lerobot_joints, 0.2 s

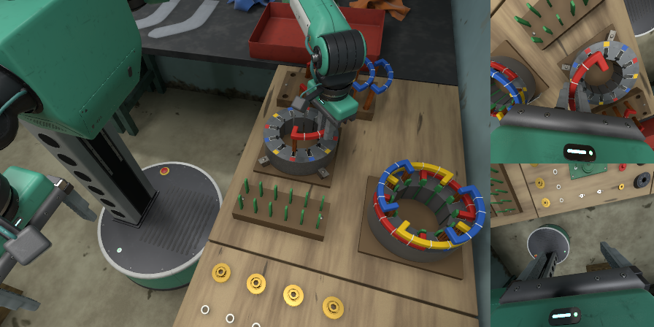R joints 10 123 5 127 -54 82 -147, 373 -397 361, 0 0 -100, 0 -100 0, 110. L joints 92 21 -93 82 -87 87 -73, 651 61 175, 0 0 -100, -72 69 0, 13. Torso joints 585. Base. Camera 679 -437 729, -26 53 -81, 94 32 -9
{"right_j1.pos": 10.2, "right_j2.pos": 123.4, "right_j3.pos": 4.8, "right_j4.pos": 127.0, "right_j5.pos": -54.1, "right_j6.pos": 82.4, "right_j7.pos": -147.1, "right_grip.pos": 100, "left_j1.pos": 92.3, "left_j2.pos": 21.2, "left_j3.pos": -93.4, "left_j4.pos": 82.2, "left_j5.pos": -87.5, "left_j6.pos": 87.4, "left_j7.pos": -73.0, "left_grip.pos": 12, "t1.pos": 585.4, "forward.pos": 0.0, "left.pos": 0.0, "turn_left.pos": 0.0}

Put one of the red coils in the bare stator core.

{"right_j1.pos": 10.2, "right_j2.pos": 123.4, "right_j3.pos": 4.8, "right_j4.pos": 127.0, "right_j5.pos": -54.1, "right_j6.pos": 82.4, "right_j7.pos": -147.1, "right_grip.pos": 100, "left_j1.pos": 91.8, "left_j2.pos": 21.1, "left_j3.pos": -93.6, "left_j4.pos": 82.0, "left_j5.pos": -87.8, "left_j6.pos": 87.1, "left_j7.pos": -73.1, "left_grip.pos": 0, "t1.pos": 585.5, "forward.pos": 0.0, "left.pos": 0.0, "turn_left.pos": 0.0}
